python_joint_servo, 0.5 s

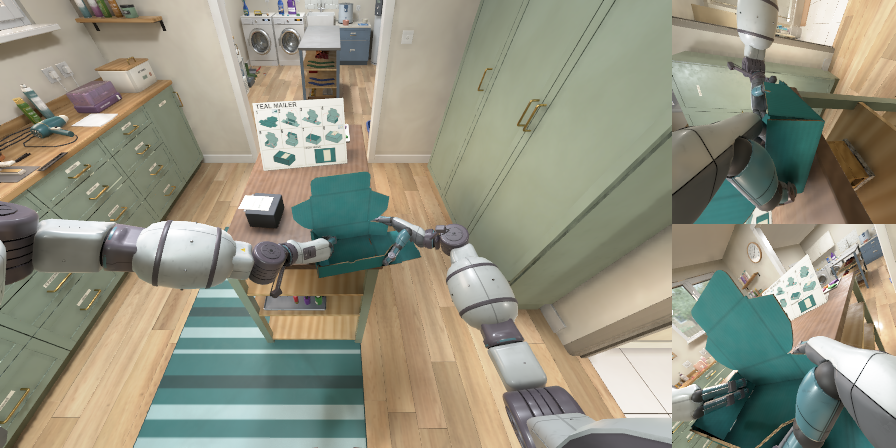R joints 21 24 -9 84 92 -65 1, 634 -131 893, -27 88 -39, 96 29 -1, 119, tips 21 -30 142, 30 148 142, 6 146 144. L joints 80 47 -116 114 -23 -33 42, 623 65 891, 78 3 -63, -11 99 -9, 32, tips 21 -31 154, 30 -84 155, 6 -83 155. Torso joints 567. Base. Head 0 47. Camera 110 0 1546, 68 0 -73, 0 -100 0
right.servo_j([0.362, 0.410, -0.156, 1.473, 1.604, -1.132, 0.012])
right.gripper.move(0.119)
right.move_thumb(0.021, -0.030, 0.142)
right.move_index(0.030, 0.148, 0.142)
right.move_middle(0.006, 0.146, 0.144)
left.servo_j([1.404, 0.820, -2.021, 1.987, -0.400, -0.573, 0.732])
left.gripper.move(0.032)
left.move_thumb(0.021, -0.031, 0.154)
left.move_index(0.030, -0.084, 0.155)
left.move_middle(0.006, -0.083, 0.155)
torso.move(0.567)
base.move(0.000, 0.000, 0.000)
head.move(0.001, 0.821)

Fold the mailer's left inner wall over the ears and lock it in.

right.servo_j([0.308, 0.402, -0.147, 1.543, 1.557, -1.057, 0.067])
right.move_thumb(0.022, -0.026, 0.144)
right.move_index(0.030, 0.143, 0.145)
right.move_middle(0.006, 0.145, 0.145)
left.servo_j([1.405, 0.819, -2.022, 1.985, -0.398, -0.572, 0.731])
left.gripper.move(0.018)
left.move_thumb(0.022, -0.033, 0.153)
left.move_index(0.030, -0.082, 0.154)
